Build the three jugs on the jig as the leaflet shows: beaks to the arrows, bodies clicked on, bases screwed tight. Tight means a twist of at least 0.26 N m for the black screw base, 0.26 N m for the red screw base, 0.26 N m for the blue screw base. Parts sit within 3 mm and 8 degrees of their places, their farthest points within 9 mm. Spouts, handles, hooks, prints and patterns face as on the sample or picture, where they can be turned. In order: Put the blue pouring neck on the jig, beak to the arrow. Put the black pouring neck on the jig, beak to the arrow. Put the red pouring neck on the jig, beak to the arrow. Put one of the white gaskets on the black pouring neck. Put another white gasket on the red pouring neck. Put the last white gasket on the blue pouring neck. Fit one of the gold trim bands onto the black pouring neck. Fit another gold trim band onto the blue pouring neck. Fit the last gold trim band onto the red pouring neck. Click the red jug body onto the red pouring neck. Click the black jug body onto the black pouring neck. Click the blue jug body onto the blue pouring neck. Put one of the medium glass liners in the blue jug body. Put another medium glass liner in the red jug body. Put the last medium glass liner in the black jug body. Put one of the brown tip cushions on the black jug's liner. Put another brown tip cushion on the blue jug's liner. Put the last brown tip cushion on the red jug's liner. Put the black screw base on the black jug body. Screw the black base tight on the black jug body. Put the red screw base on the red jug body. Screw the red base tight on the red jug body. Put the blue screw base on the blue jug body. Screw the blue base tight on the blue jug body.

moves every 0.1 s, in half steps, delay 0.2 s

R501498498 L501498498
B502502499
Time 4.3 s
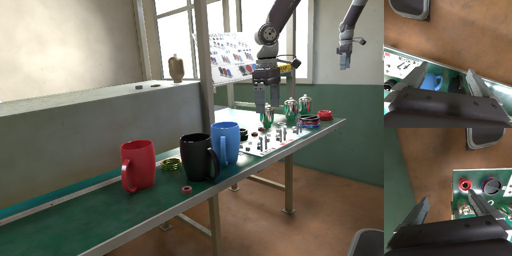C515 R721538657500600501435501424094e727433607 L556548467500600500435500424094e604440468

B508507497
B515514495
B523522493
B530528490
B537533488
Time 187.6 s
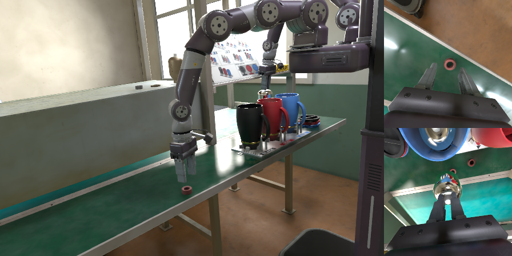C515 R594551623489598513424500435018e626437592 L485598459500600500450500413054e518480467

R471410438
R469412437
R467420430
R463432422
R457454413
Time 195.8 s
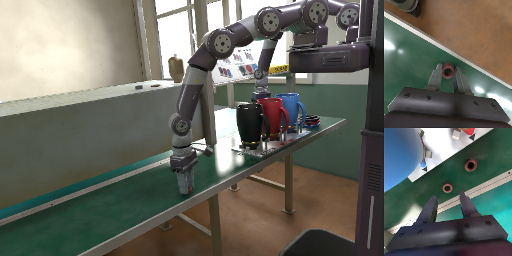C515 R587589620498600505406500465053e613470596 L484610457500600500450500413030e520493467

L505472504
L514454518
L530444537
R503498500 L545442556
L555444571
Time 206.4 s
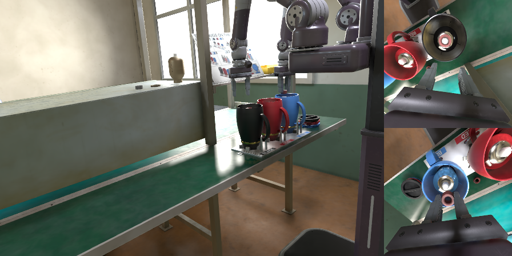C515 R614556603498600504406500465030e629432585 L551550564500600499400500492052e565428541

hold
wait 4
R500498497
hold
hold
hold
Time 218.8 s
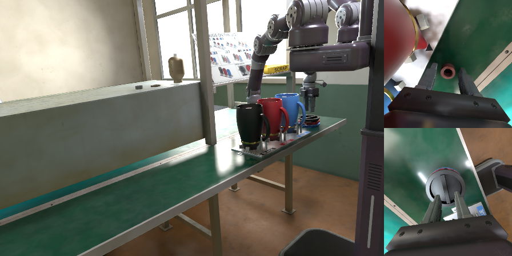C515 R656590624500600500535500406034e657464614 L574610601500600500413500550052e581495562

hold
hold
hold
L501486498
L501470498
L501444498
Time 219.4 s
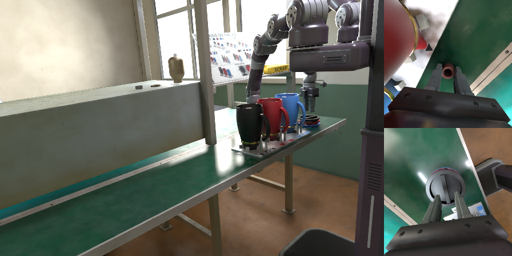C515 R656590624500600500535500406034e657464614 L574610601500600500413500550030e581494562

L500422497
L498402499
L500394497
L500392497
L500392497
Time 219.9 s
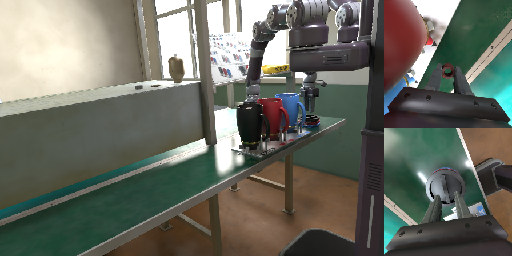C515 R656590624500600500535500406034e657464614 L574593601500600501413500550030e580477564

L500390497
L500396497499498502500
L503410492499494502500
L507428488498488499500
L510452480498478499500
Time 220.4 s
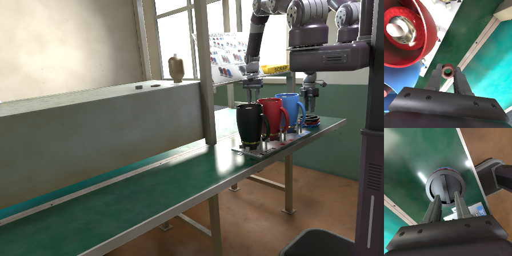C515 R656590624500600500535500406034e657464614 L574563601500600501413499549030e582448559

L513472472498470499500
L517488468500466500500
L520494467500464500500
L521496466498464499500
L518496466498464499500
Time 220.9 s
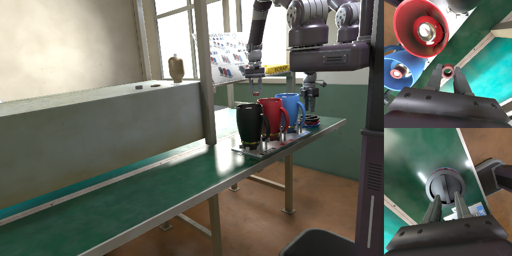C515 R656590624500600500535500406034e657464614 L577554596500600501404500530030e583440555

L518498466500462500500
L518500466500462500500
L520498467500464500500
L520500467500464500500
L516502472500468500500
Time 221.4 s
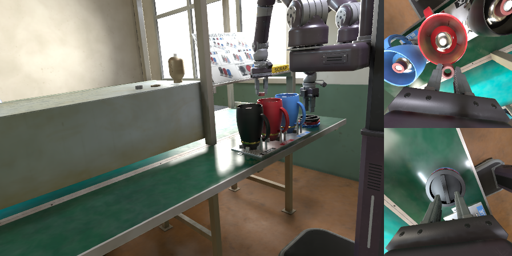C515 R656590624500600500535500406034e657464614 L582554587500600500400500495030e586436553

L514504475498474499500
L510508480498482499500
L506510485500488500500
L503506492500494500500
L501500496
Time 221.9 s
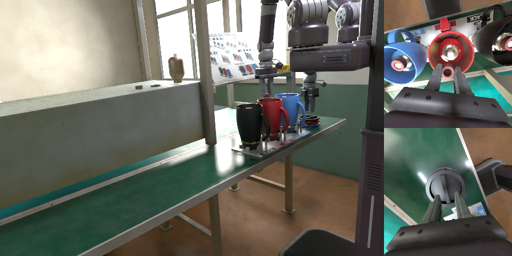C515 R656590624500600500535500406034e657464614 L586555581500600500405500468030e589434552

hold
hold
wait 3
L502504481
L504510468
L505510466
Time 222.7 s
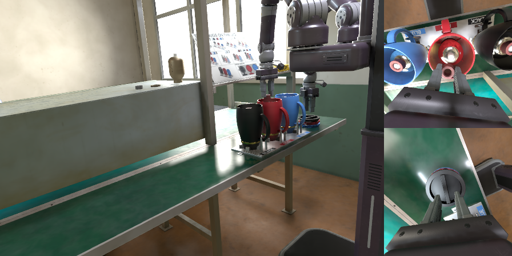C515 R656590624500600500535500406034e657464614 L586556580500600500406500466030e589435552

L505510474
L502516484
L500524493502500501497
L500526497
L501524498500500500496
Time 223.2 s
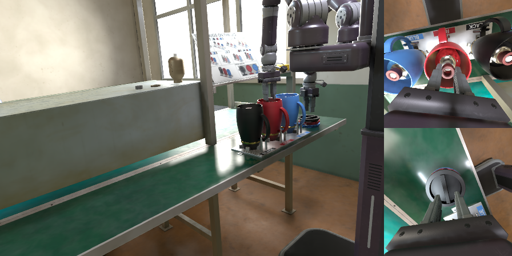C515 R656590624500600500535500406034e657464614 L587560574500600500406500466030e589436552

L501528496498500499508
L500530497
L498516496
hold
L499510494
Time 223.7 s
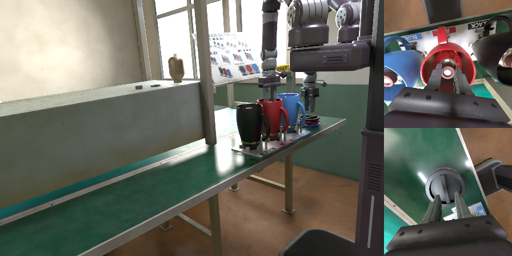C515 R656590624500600500535500406034e657464615 L588565574500600500406500466032e589441555

R498498499 L499506494500500500505
hold
L498506496
hold
hold
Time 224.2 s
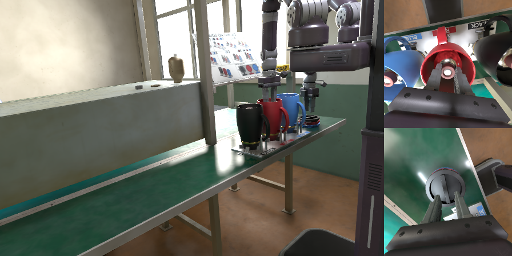C515 R656590624500600500535500406034e657464614 L587565574500600500406500466033e589440554

hold
L501506496499500502516
hold
hold
L498506496500500500500
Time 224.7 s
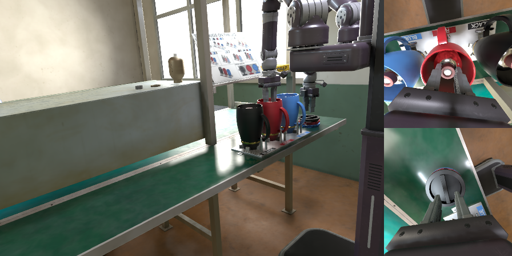C515 R656590624500600500535500406034e657464614 L588565574500600500406500466033e589440554

hold
hold
R503508500500498500500 L500486497
R505526506 L501468496
R507536508501498498500 L494452491
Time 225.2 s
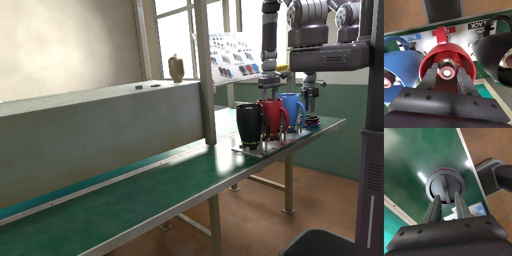C515 R656591624500600500535500406034e657464615 L587565574500600500406500466049e589440554

R505536506 L483446482
R502530501 L462454467500500500505
R500522500 L442472447
R498514499 L427488433500500500511
L423496430
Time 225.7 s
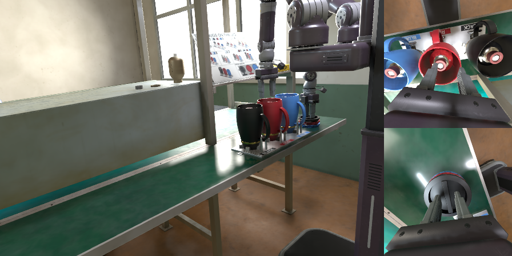C515 R657600626500600500536500407034e658474616 L580554567500600501406500466054e584430547

R498500499500500500466 L421498431498500499505
L421500429
L421500429499500502504
L421500429
L421500429500500500505
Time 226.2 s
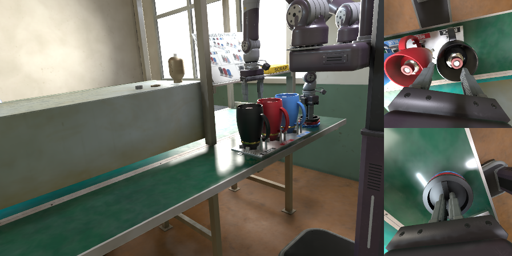C515 R657601626500600500536500407011e658475617 L561553551501600500406501466069e569428539

L420500433
L419500432500500500505
L420502430
L420508430500500500506
L419514432
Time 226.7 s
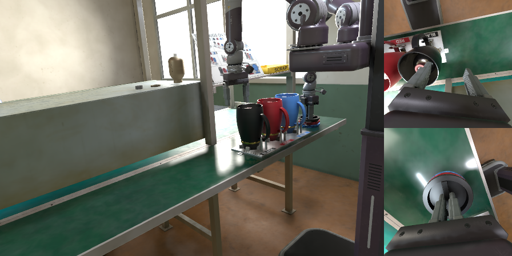C515 R657601625500600500536500407011e658475617 L537554531500600500406500466079e547428523

L421518431500500503505
L424522431
L431526439499498502504
L441532449
L458532463499500502500
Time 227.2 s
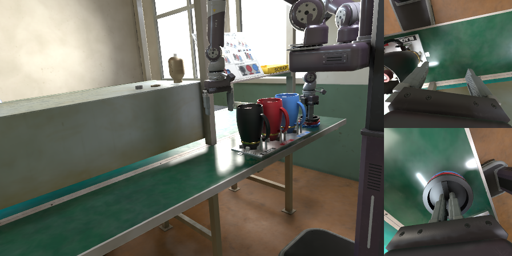C515 R657601625500600500536500407011e658475617 L517559514500600501406501465094e534434507

L478530479
L492522491
L498510496
hold
hold
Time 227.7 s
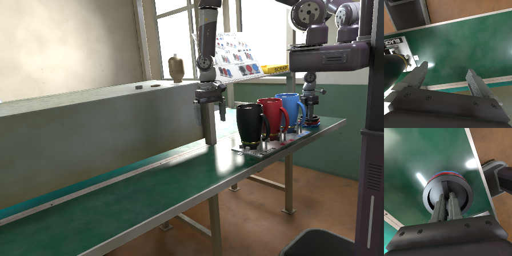C515 R656601625500600500536500407011e658475617 L511566509500600500406500466094e529441504

hold
hold
hold
R503498500 L503500500
hold
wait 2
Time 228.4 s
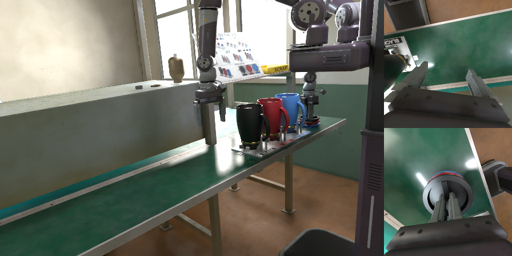C515 R657601626500600500536500407011e658475617 L511566509500600500406500465094e528441504

R501486498
R500470497
R493444492502498501500
R485420484500494500500
R476404475500492500500
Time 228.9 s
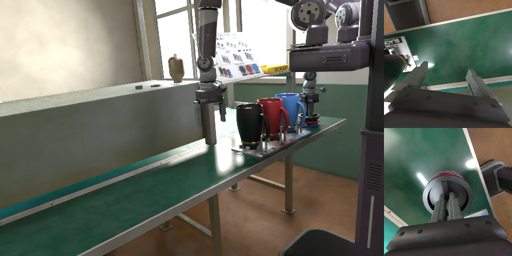C515 R656597626500600500536500407011e658472616 L511566509500600500406500465094e528441504

R471400468500492500500
R468400466497490500500
R468398466497490500500
R464404461497488500500
R456412455499486502500
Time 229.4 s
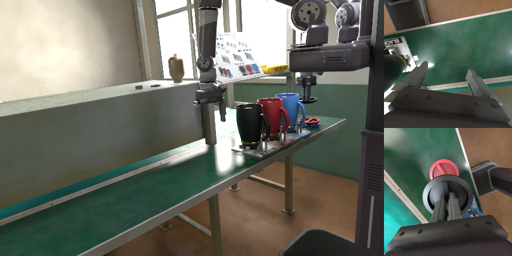C515 R649571619501600501544501410011e652447610 L511566508500600500406500465094e528441504

R445436444499484502500
R431458431499480502500
R423478425497476500500
R420492423497476500500
R420498423499476502500
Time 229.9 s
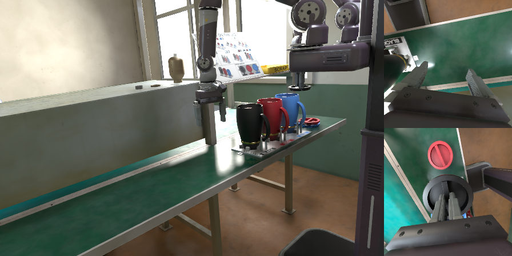C515 R634553605500600501557501418011e641427598 L511566509500600500406500465094e528441504

R420498423499476502500
R420498423499476502500 L503498500
R424498428499476502500
R443498445499482502500
R466500465499490502500
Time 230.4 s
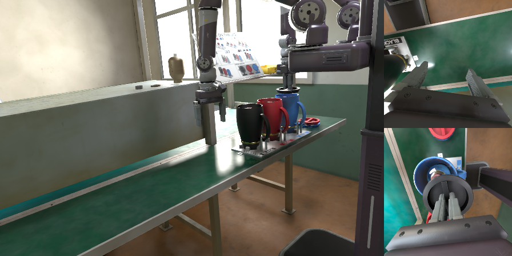C515 R612552585501600501573500432011e621426581 L511566509500600500406500465094e528441504

R478500476499492502500
R481498478499492502500
R480498477500492500500
R478500476500494500500
R468498469498492499500
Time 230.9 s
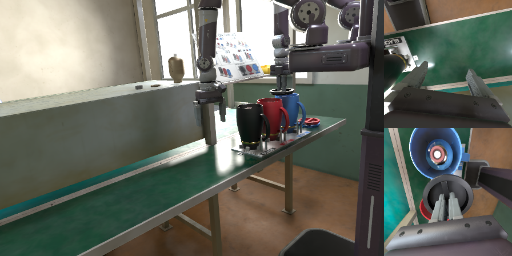C515 R602552577500600501580501440011e612426573 L511566509500600500406500465094e529441504

R447496450497484500500e478504453
R427496433497478500500e482508437
R414492411496472499500
R408488406496472502500
R417494418498476503500
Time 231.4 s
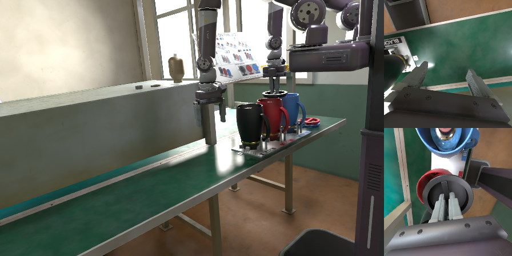C515 R589552566501600502587500450011e606427563 L511566509500600500406500465094e528441504

R421494426499476502500
R421494429499476502500
R423496433499478502500
R433498440499480502500
R446500449499484502500
